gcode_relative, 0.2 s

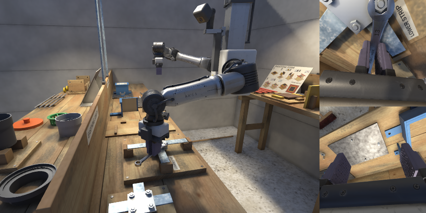R 483 -84 263, 0 0 -100, 0 100 0, 94. L 490 662 72, 0 0 -100, -81 59 0, 14. Base. Camera 462 1196 394, 1 -96 -29, -100 -1 0

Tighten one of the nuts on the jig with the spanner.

T2 G91 G1 X2.6 Y-2.1 Z0.0 A0.0 B0.0 C-2.6 S0.0
